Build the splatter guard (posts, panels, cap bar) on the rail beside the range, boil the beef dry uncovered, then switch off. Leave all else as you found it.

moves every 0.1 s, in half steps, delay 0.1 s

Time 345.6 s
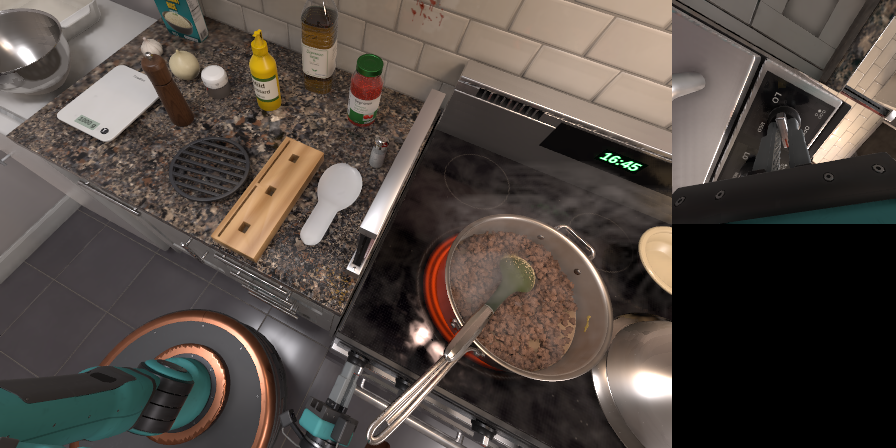C564 R518667251546500589441425530011

hold
hold
hold
hold
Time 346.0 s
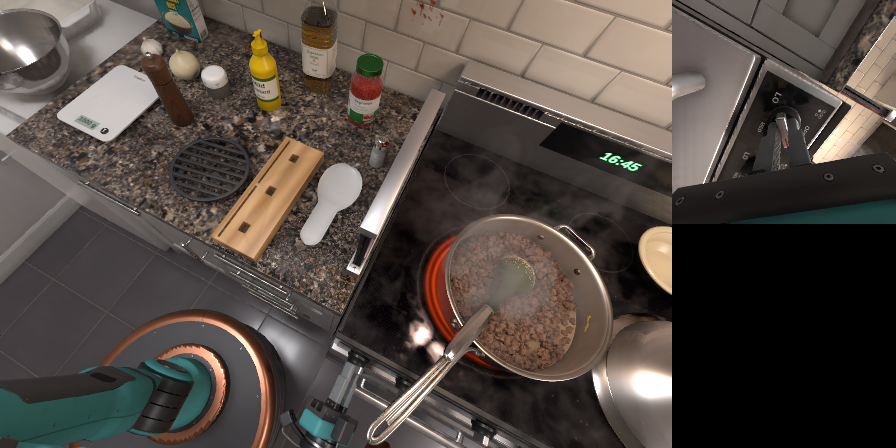C564 R518667251546500589441425530011

hold
hold
hold
hold
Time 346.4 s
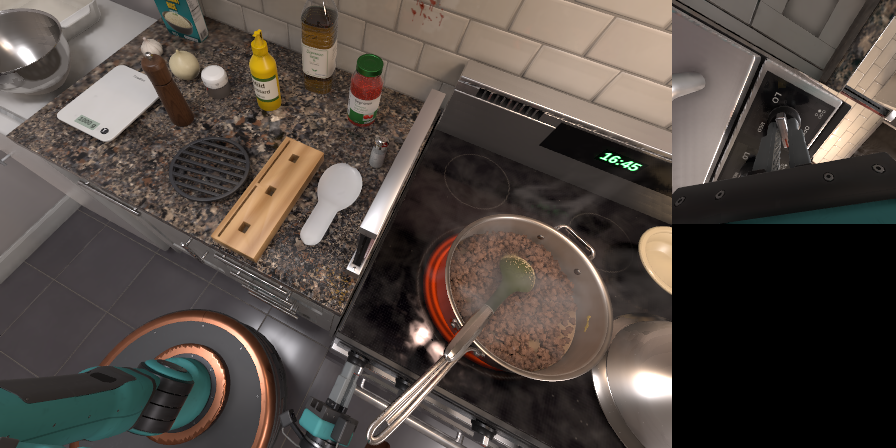C564 R518667251546500589441425530011

hold
hold
hold
hold
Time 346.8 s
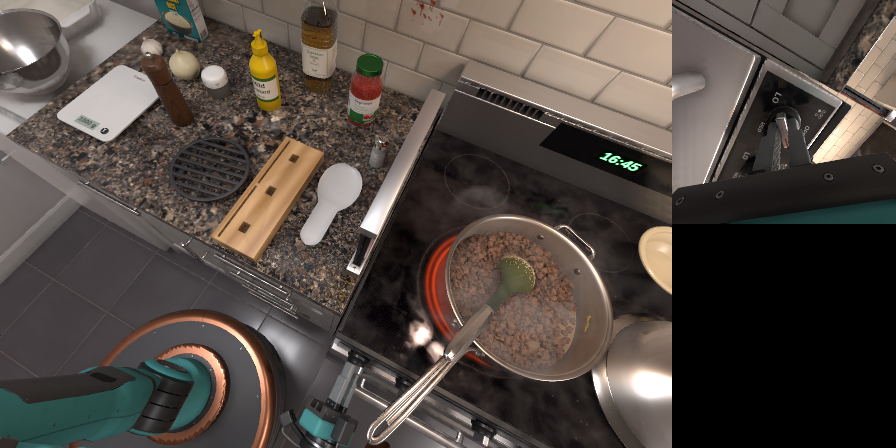C564 R518667251546500589441425530011

hold
hold
hold
hold
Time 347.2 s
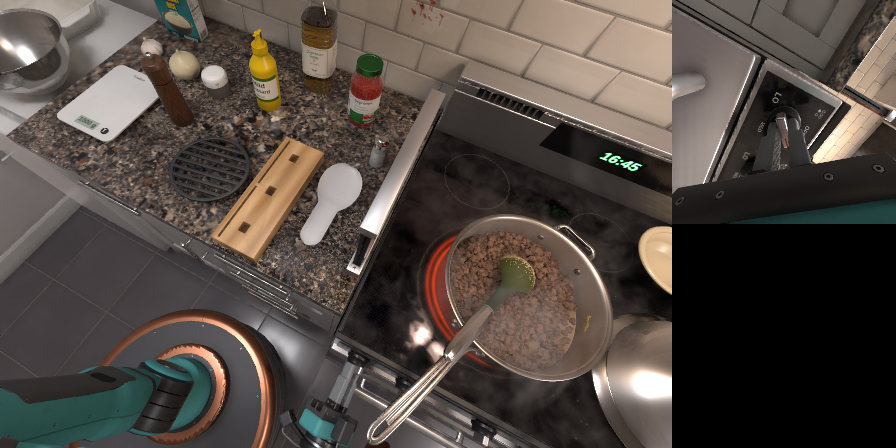C564 R518667251546500589441425530011

hold
hold
hold
hold
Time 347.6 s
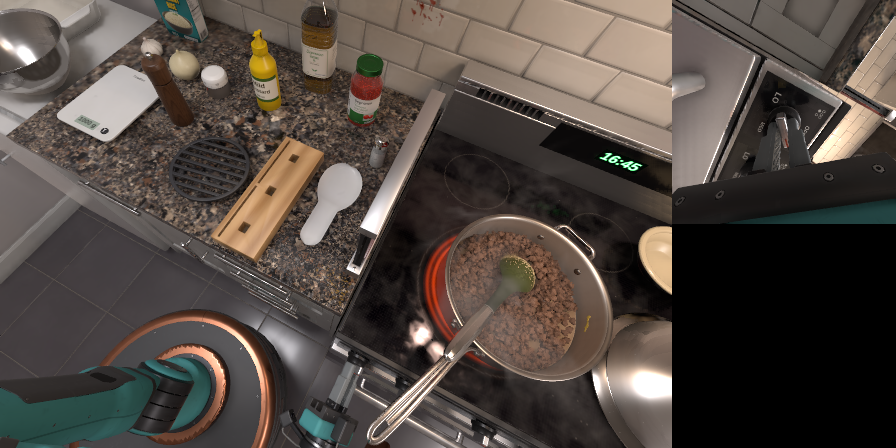C564 R518667251546500589441425530011

hold
hold
hold
hold
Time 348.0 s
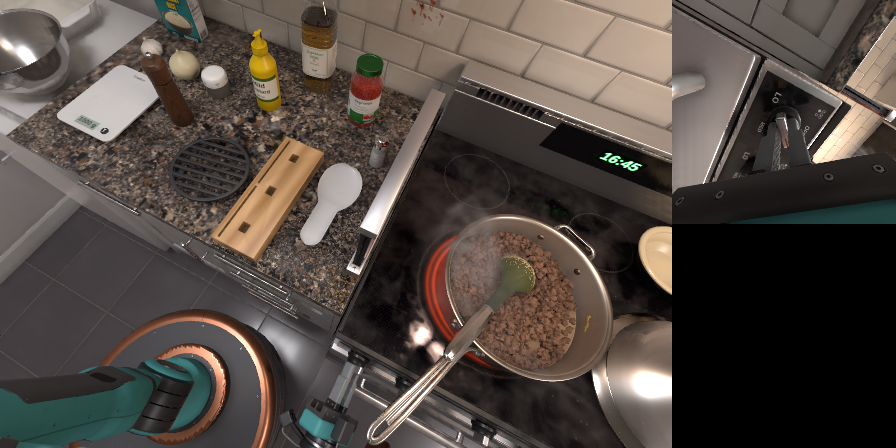C564 R518667251546500589441425530011

hold
hold
hold
hold
